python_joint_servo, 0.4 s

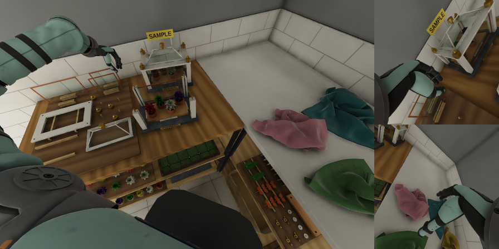R joints -36 113 70 121 120 -78 58, 427 -299 287, 0 0 -100, 98 20 0, 81, tips 13 -10 103, 18 89 104, 3 90 105. L joints 35 96 -21 93 100 -66 45, 533 510 175, 3 -1 -100, -98 -19 -3, 14, tips 12 -26 104, 20 -52 105, 5 -53 105. Torso joints 204. Base. Head 20 47. Camera 155 28 492, 50 23 -83, 34 -94 -6
right.servo_j([-0.631, 1.969, 1.224, 2.115, 2.098, -1.359, 1.014])
right.gripper.move(0.081)
right.move_thumb(0.013, -0.010, 0.103)
right.move_index(0.018, 0.089, 0.104)
right.move_middle(0.003, 0.090, 0.105)
left.servo_j([0.616, 1.682, -0.372, 1.622, 1.745, -1.152, 0.780])
left.gripper.move(0.014)
left.move_thumb(0.012, -0.026, 0.104)
left.move_index(0.020, -0.052, 0.105)
left.move_middle(0.005, -0.053, 0.105)
torso.move(0.204)
base.move(0.000, 0.000, 0.000)
head.move(0.351, 0.819)

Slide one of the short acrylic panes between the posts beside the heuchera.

left.servo_j([0.644, 1.642, -0.434, 1.422, 1.652, -1.209, 0.934])
left.move_index(0.021, -0.052, 0.106)
left.move_middle(0.005, -0.052, 0.105)
head.move(0.348, 0.820)
